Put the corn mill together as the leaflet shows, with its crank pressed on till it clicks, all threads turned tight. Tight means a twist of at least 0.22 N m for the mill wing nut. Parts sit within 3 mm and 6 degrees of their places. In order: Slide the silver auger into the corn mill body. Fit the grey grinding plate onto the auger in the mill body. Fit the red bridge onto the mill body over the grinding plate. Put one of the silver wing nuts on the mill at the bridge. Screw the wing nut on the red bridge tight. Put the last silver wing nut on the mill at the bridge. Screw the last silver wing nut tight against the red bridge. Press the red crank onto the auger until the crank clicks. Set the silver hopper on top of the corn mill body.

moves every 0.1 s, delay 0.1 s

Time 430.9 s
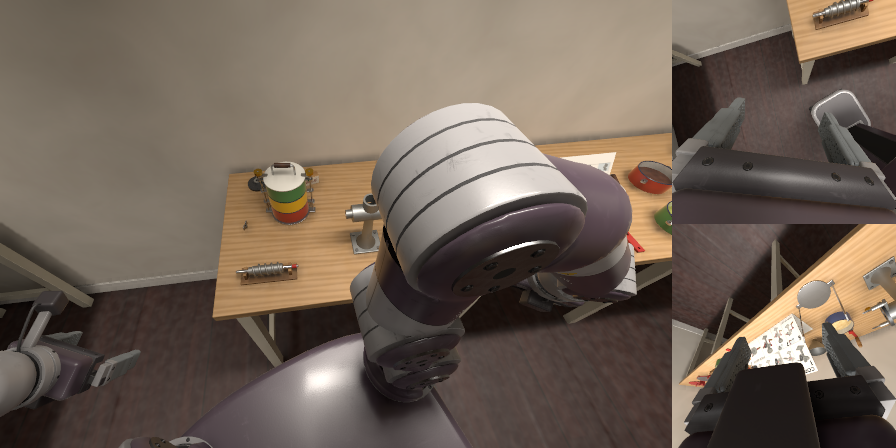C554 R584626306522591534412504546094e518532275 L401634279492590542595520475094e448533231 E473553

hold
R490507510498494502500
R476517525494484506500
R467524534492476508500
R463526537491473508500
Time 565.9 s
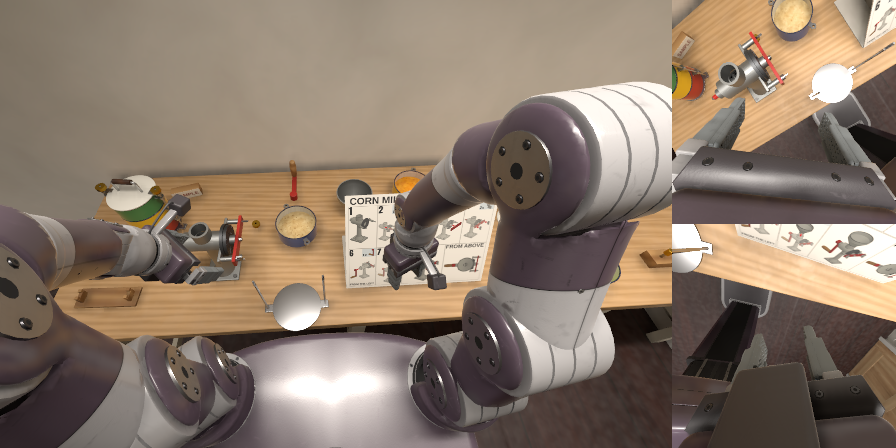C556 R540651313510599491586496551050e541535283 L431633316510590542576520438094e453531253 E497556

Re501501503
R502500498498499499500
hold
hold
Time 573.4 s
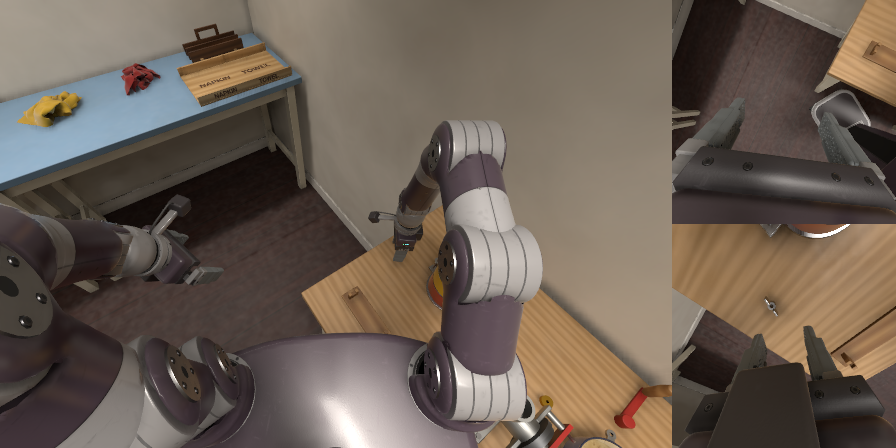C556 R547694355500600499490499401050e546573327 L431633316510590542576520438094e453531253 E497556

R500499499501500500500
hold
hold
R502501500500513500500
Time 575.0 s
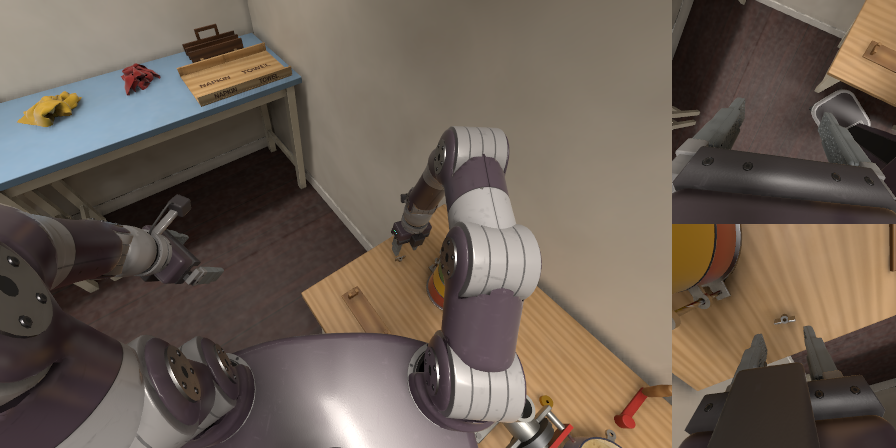C556 R553697359500600500404500472050e550577329 L431633316510590542576520438094e453531253 E497556

hold
R500499499
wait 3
R499499499499479500500
R499499500497458500500
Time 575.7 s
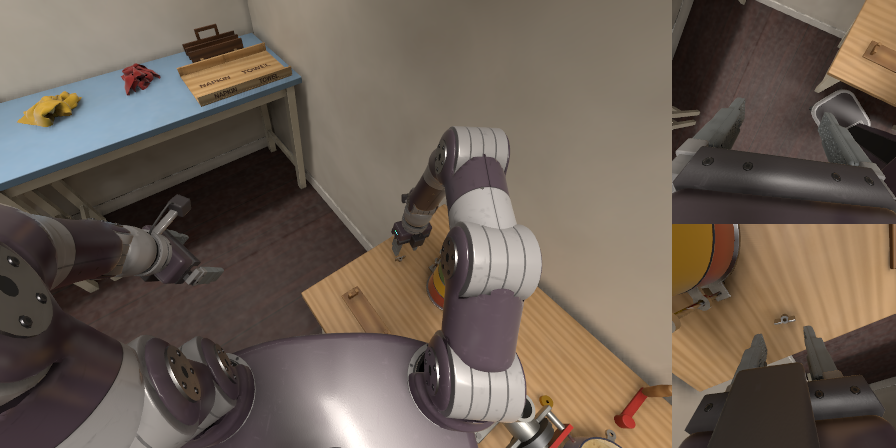C556 R553697359500600500404500471050e550577329 L431633316510590542576520438094e453531253 E497556

R499499500496449501500
R499499500496449502500
R499499500496449502500
R500499501497449503500
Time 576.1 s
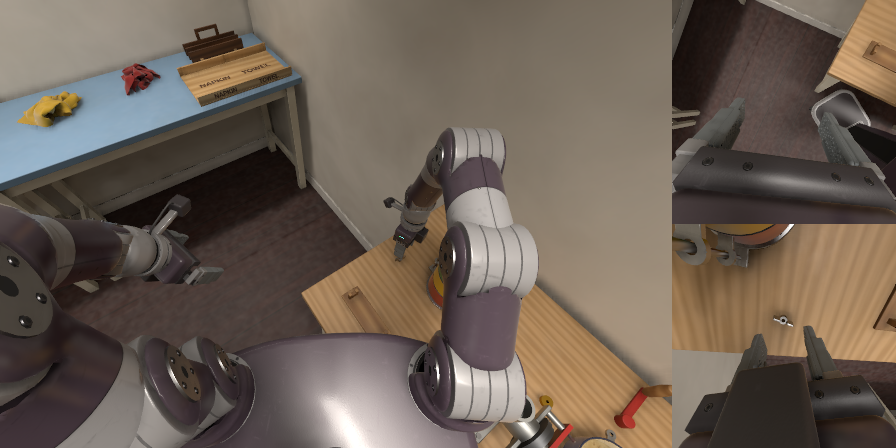C556 R553697359501600495443496418050e549578330 L431633316510590542576520438094e453531253 E497556

R500499500496450504500
R499499500496449504500
R499499500496449504500
R499499500496449505500
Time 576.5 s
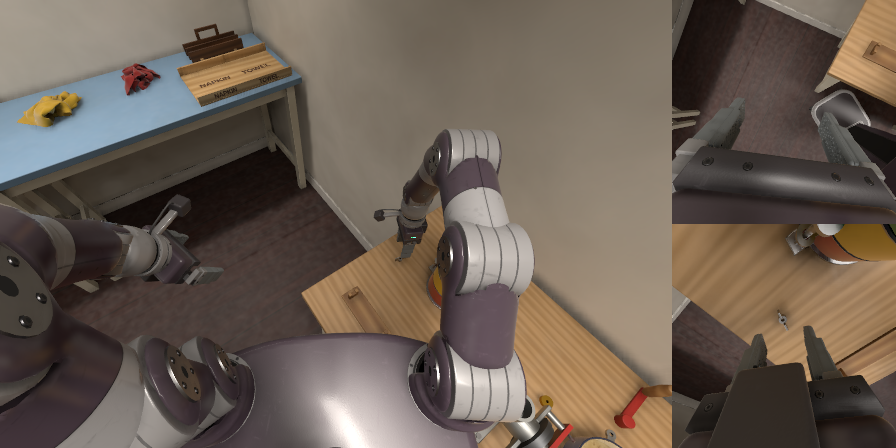C556 R553697360502599490515490402050e549580331 L431633316510590542576520438094e453531253 E497556

R500499500495449506500
R500499500495449506500
R500499500495449507500
R499499500494451507500
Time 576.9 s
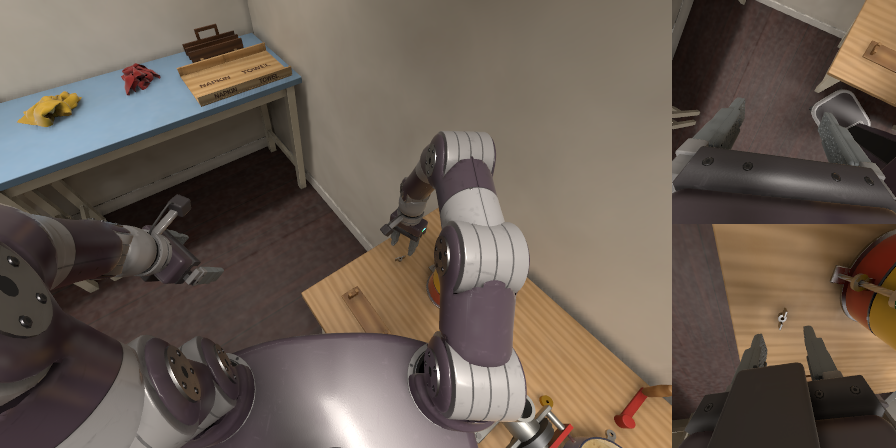C556 R552697360504599485579488440050e548582332 L431633316510590542576520438094e453531253 E497556

R499499500494453507500
R500499500495457507500
R500499500496465506500
R500500500497475504500
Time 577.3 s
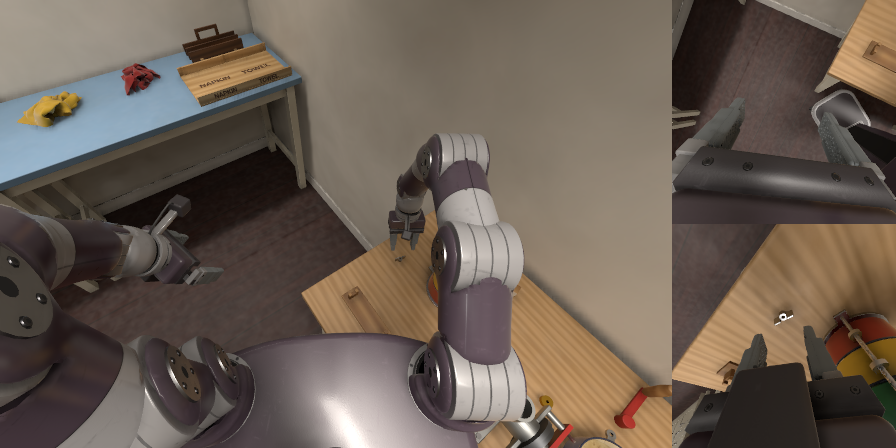C556 R552697361506598480600495506050e547584333 L431633316510590542576520438094e453531253 E497556

R500500499498486502500
R500499499500495501500
hold
hold
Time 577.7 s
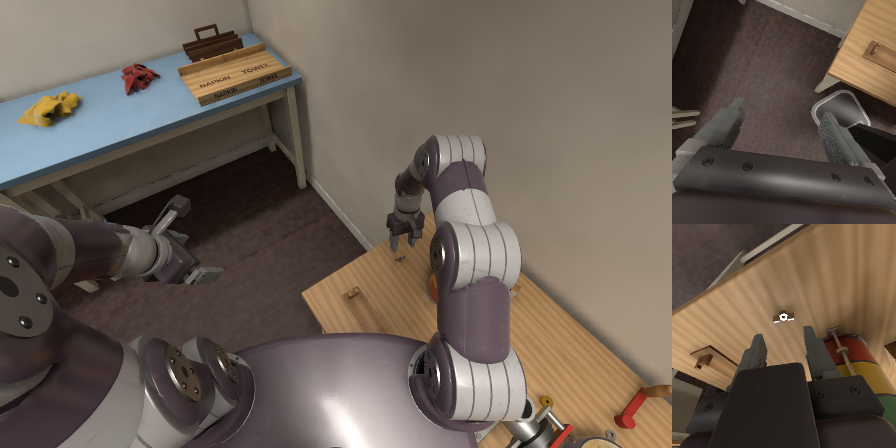C556 R552697361507597478596500530050e546584334 L431633316510590542576520438094e453531253 E497556

R501513498500500500500
R502527497
R503531495
R502525494
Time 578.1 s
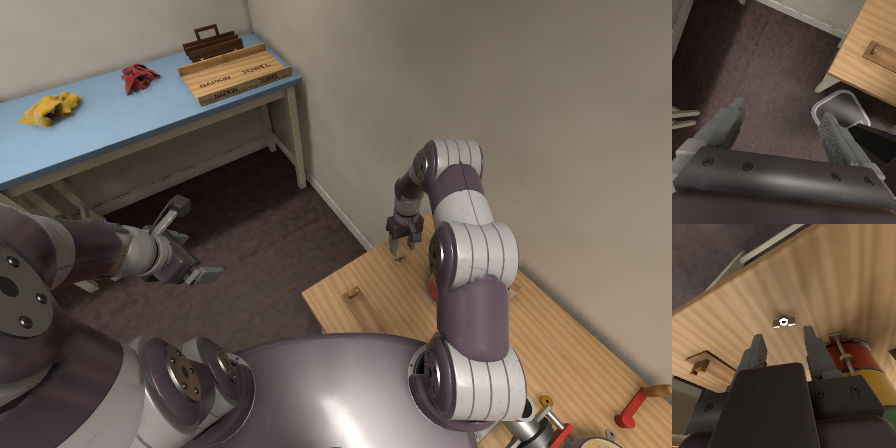C556 R553703361507597478595500530050e547589335 L431633316510590542576520438094e453531253 E497556

R501517494
R501510496
R501507497
R500505498
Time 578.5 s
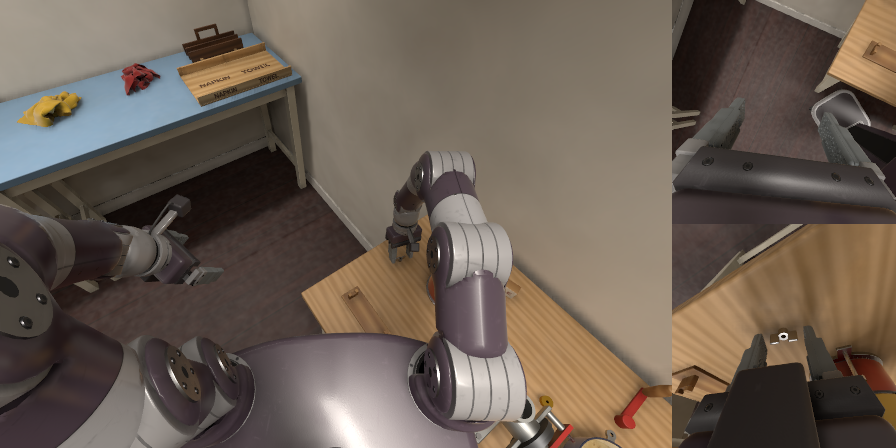C556 R553712359507597478595500530050e547596337 L431633316510590542576520438094e453531253 E497556

R500503499
hold
hold
hold
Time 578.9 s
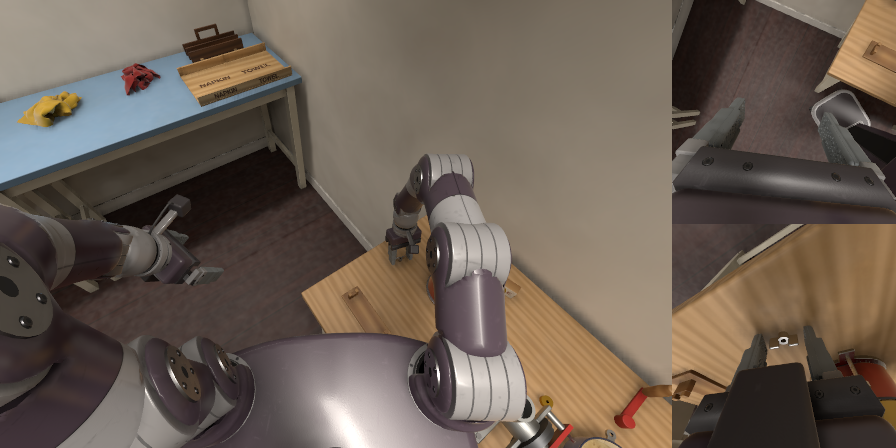C556 R553713359507597478596500530050e547597337 L431633316510590542576520438094e453531253 E497556

R500499498500499500460
R500499499500499500460
R500499499500500500465
hold
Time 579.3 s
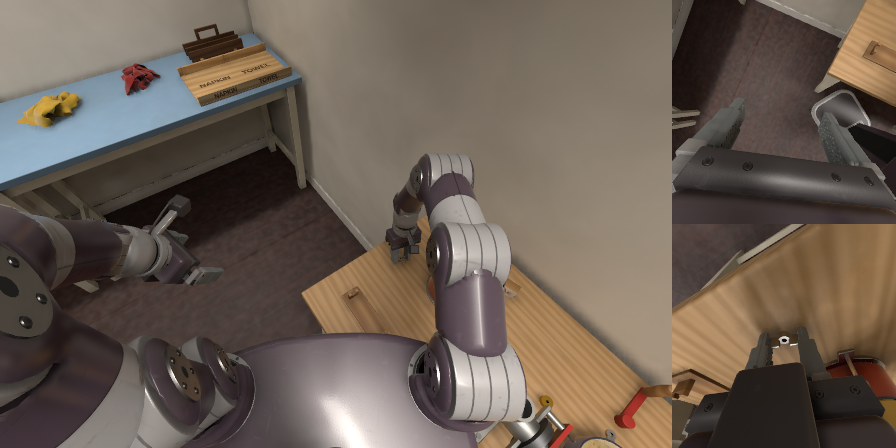C556 R553713358507597478595500530035e547597337 L431633316510590542576520438094e453531253 E497556

R500493499
R500483499
R500471500
R499462501
R500456501501501500500
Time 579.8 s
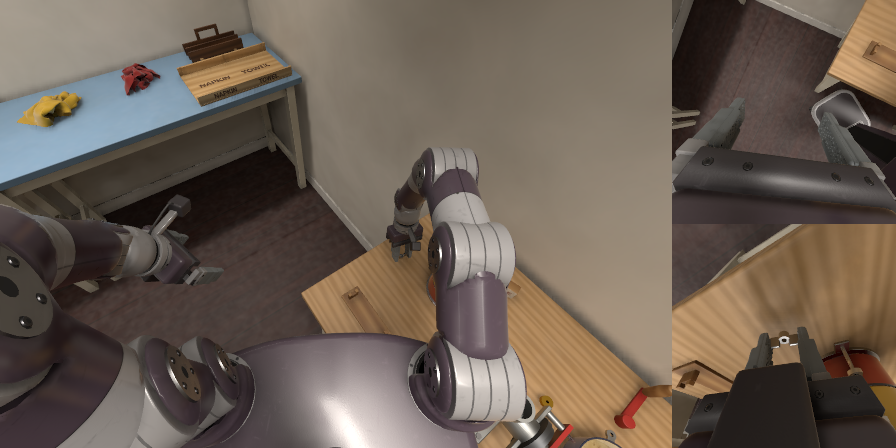C556 R553707358507598479595500530035e547591335 L431633316510590542576520438094e453531253 E497556

R501451499504502501500
R502449494508503502500
R504447490512505502500
R506446487515507502500
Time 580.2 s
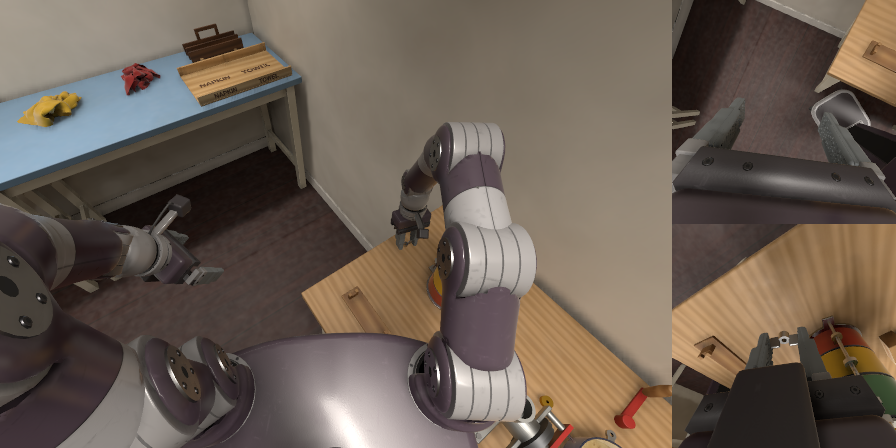C556 R554687358505599486596499528035e548573328 L431633316510590542576520438094e453531253 E497556

R507447485517507501500e505446456 Le500501500
R509448483518507501500
R509448482519508500500
R511450479520509499500
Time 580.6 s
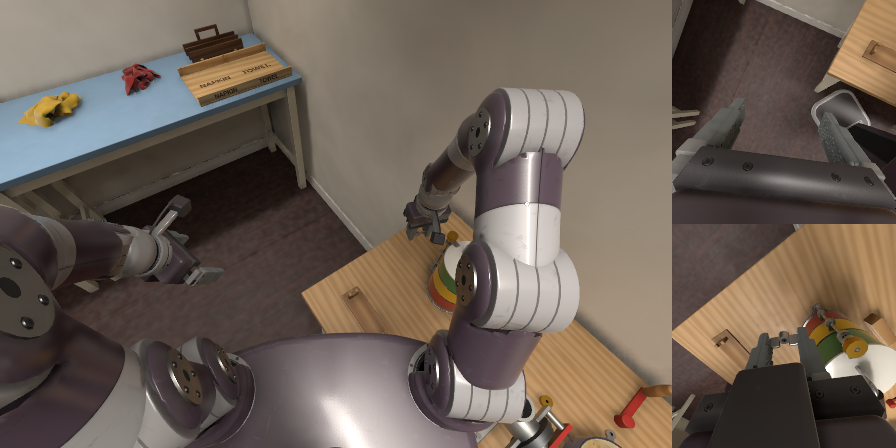C556 R556665353503599511598495517035e550550309 L431633316510590542576520438094e453531253 E497556

R512452476520509499500
R512463476517508499500
R509479481510506499500
R507491488505504499500
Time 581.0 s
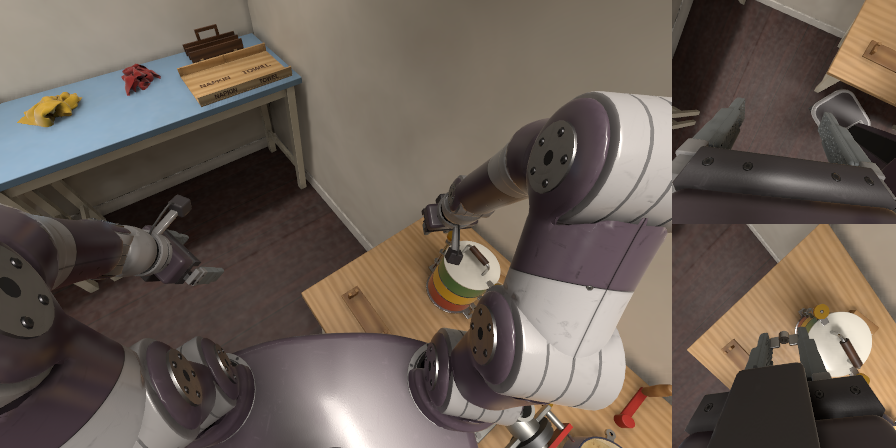C556 R561644343508592539600491501035e549535279 L431633317510590542576520438094e453531254 E497556

hold
hold
hold
hold
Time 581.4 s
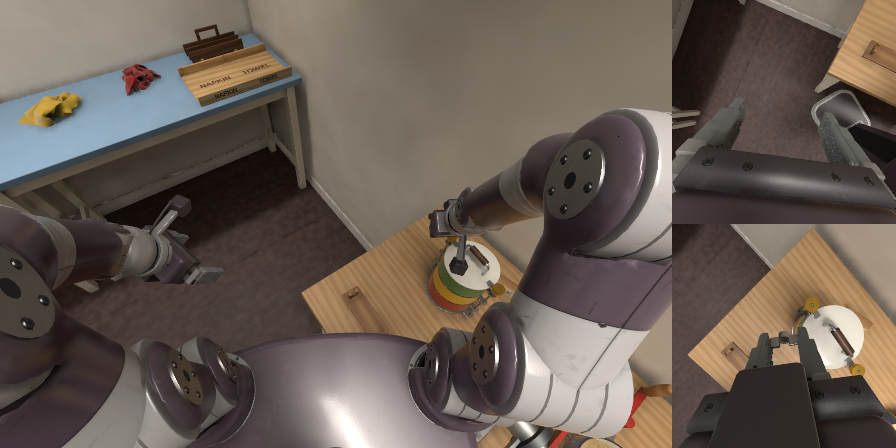C556 R562643340509591541600490499035e548535277 L431633316510590542576520438094e453531253 E497556

B500500498
B498499492
B496499482
B494498472
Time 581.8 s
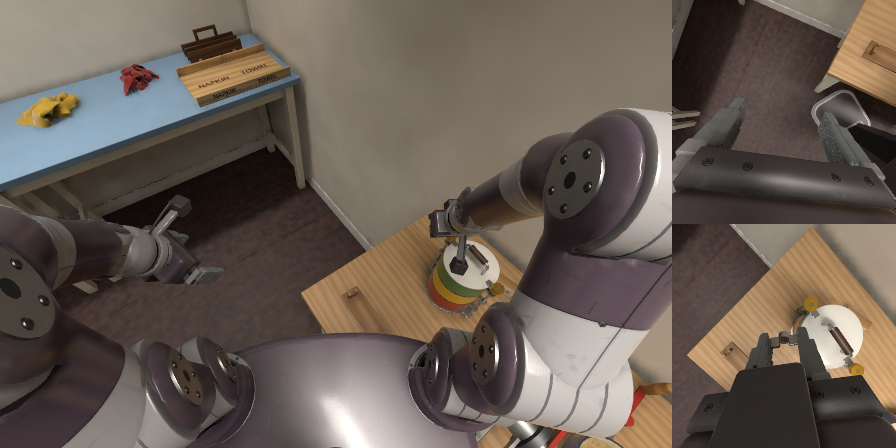C556 R562643340509591541600490499035e549535277 L431633316510590542576520438094e453531253 E497556

B492497463
B490497455
B489497447
R500499498 B487496440
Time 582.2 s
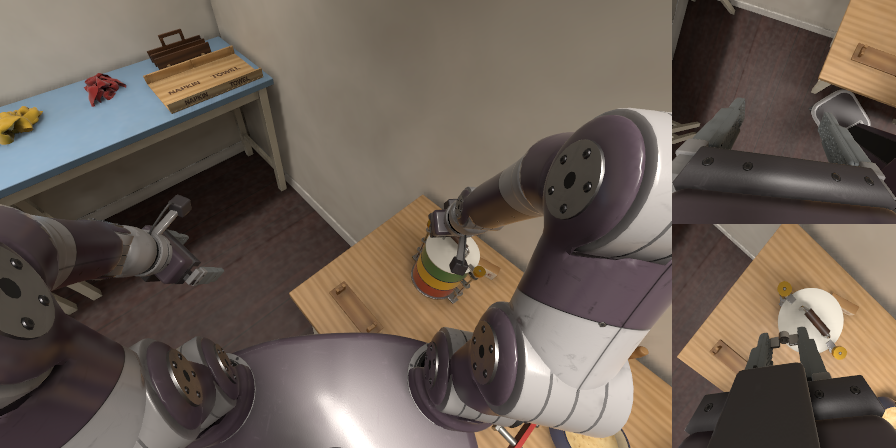C556 R562643340509591541600490499035e548535277 L431633316510590542576520438094e453531253 E497556

B486496434
B485496428
B484495423
B483495421
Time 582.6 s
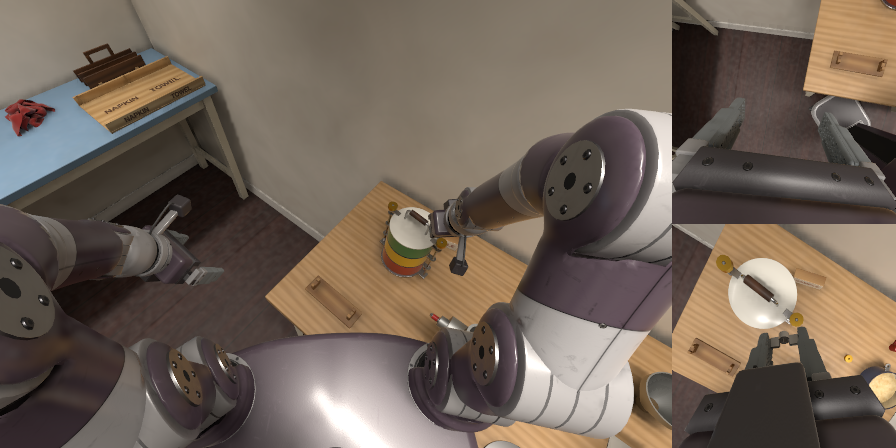C556 R562643340509591541600490499035e548535277 L431633316510590542576520438094e453531253 E497556

B482495419
B482495418
B482495418
B482495418
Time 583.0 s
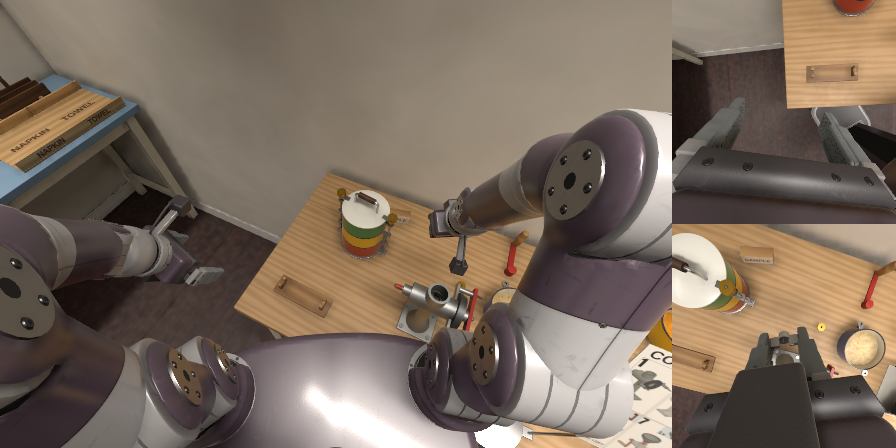C556 R562643340509591541600490499035e549535274 L431633316510590542576520438094e454531254 E497556

B483495421
B484496425
B485496430
B486496436
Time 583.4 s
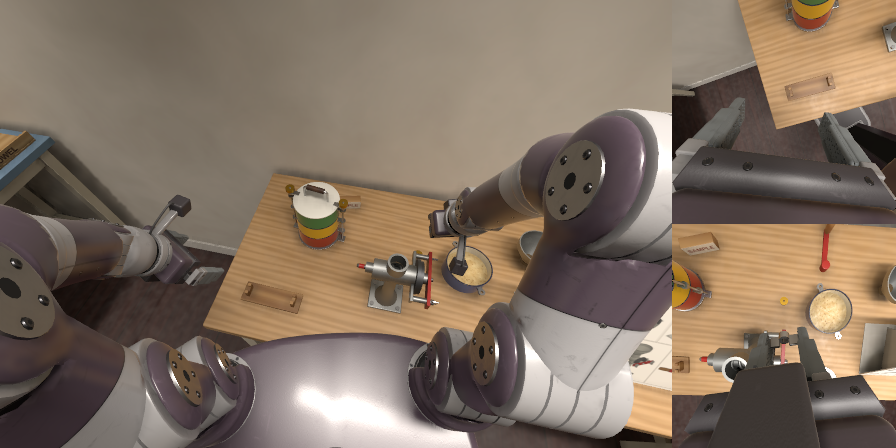C556 R562643340509591541600490499035e549535275 L431633316510590542576520438094e453531254 E497556

B488496443
B489497449
B491497457
B493498467
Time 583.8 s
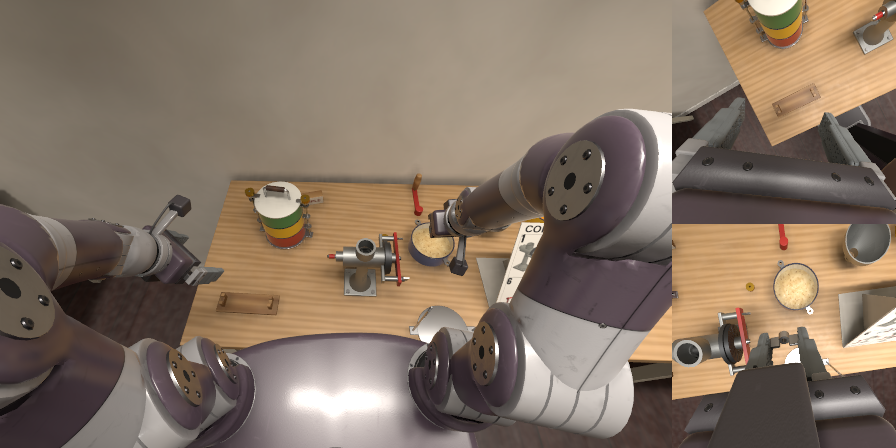C556 R562643340509591541600490499035e549535276 L431633316510590542576520438094e453531254 E497556

B495498476
B497499485
hold
hold
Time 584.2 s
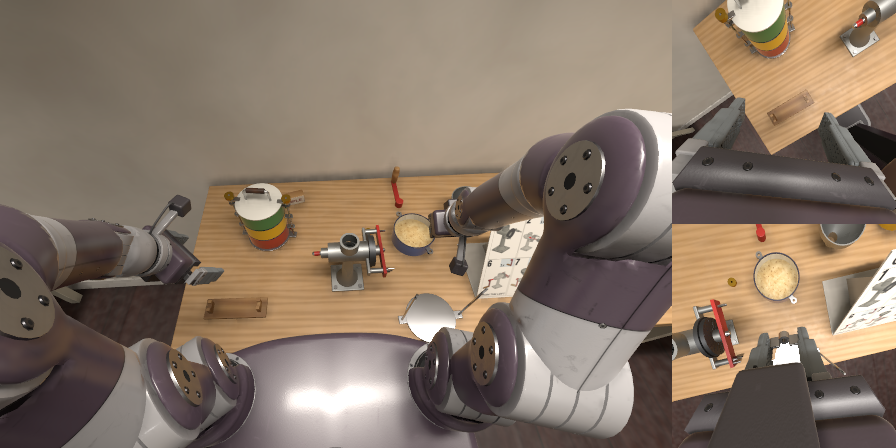C556 R562643340509591541600490499035e548535277 L431633316510590542576520438094e453531253 E497556

R499500502500498499500 B500500500
R500501511503488494500
R500503521506478489500
R497502525508473487500
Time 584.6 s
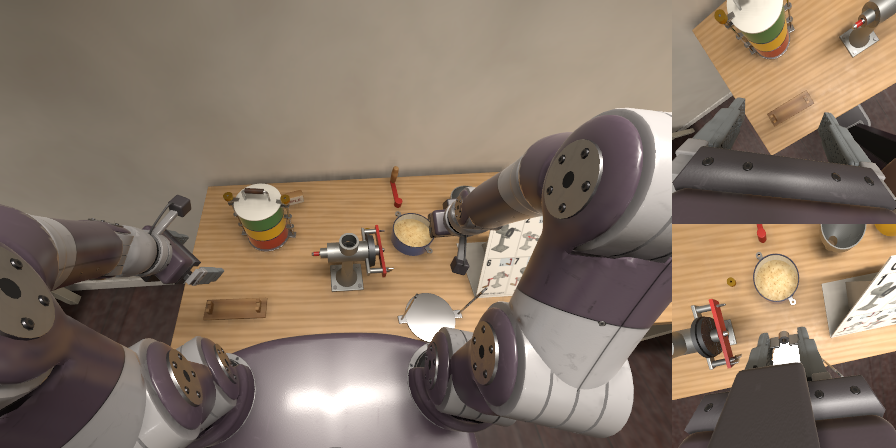C556 R562644343510589545598484510035e549536280 L431633316510590542576520438094e453531253 E497556

R493498525509472487500
R489495523510472488500e502503511
R486493522511472488500e502502511
R483492520512472488500e502503508
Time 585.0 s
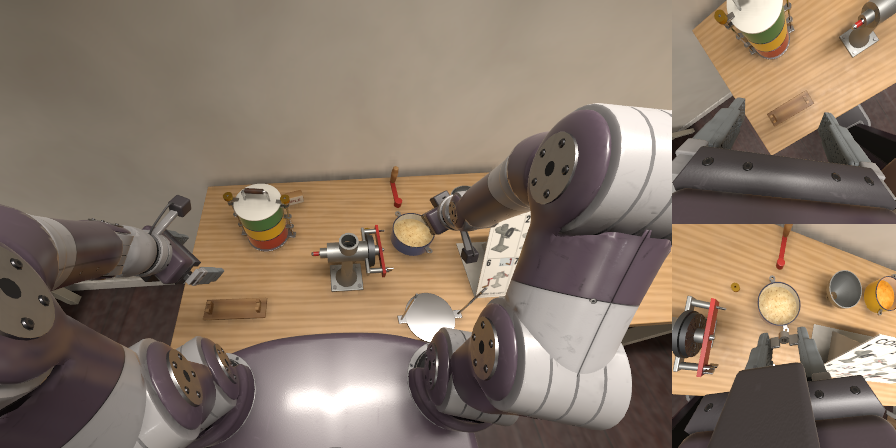C556 R560644353506582557585466541035e549538283 L431633316510590542576520438094e453531253 E497556

R482491519512472488500e501504506
R481489518513472488500e502504507
R480488517514472489500
R478488517515472489500
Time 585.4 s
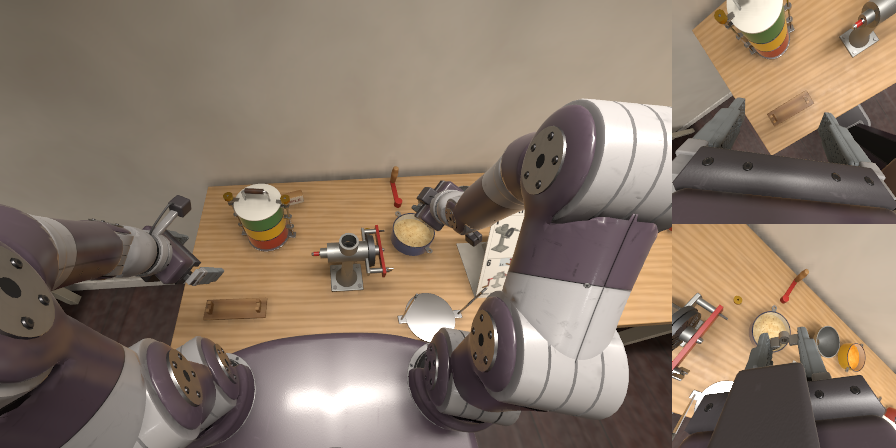C556 R553640361494571570555444562035e550539287 L431633316510590542576520438094e453531253 E497556

R478487517516473489500
R478487516517474490500
R478487516517474491500
R477488516518475491500
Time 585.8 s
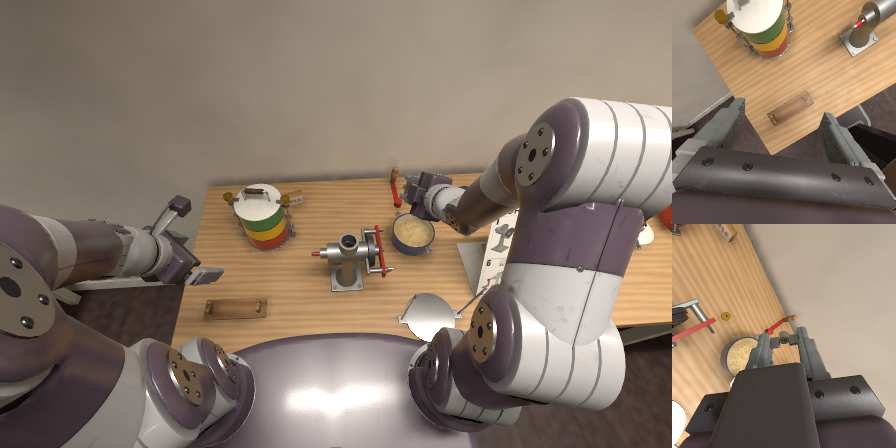C556 R544635369475557578518424562035e551542291 L431633316510590542576520438094e453531253 E497556

R477490515519475491500
R476494515520475492500
R478500513520475493500
R482510510521475494500
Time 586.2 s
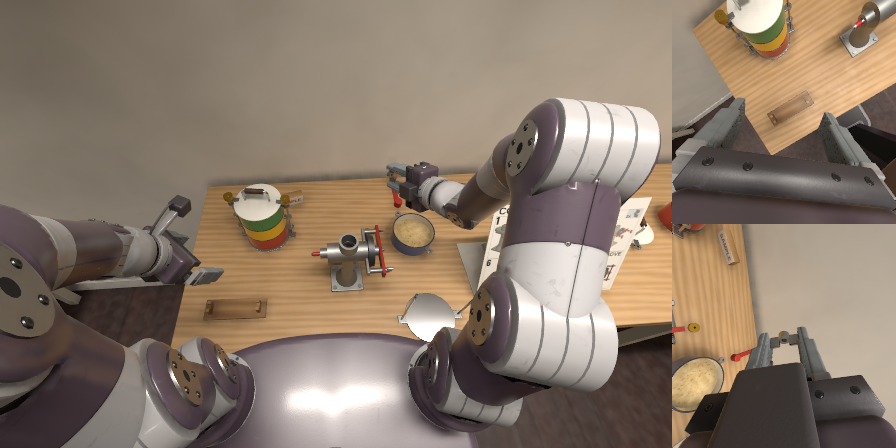C556 R534632376453542578487410541035e554547299 L431633316510590542576520438094e453531253 E497556

R488519505521475496500
R495526499522476498500
R502529493524478500500
R506529490525480502500
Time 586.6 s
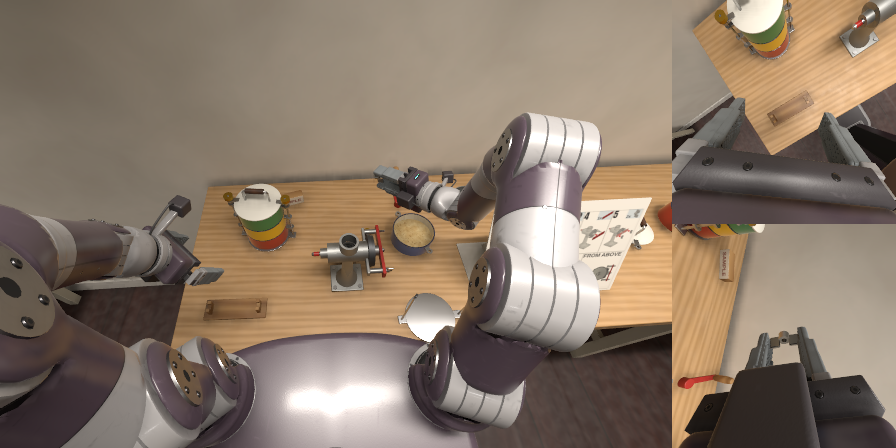C556 R528639378429524566471404503035e561563313 L431633316510590542576520438094e453531253 E497556

R506527489525482503500
R505521490522487503500
R504516491519490503500
R503513492517491502500
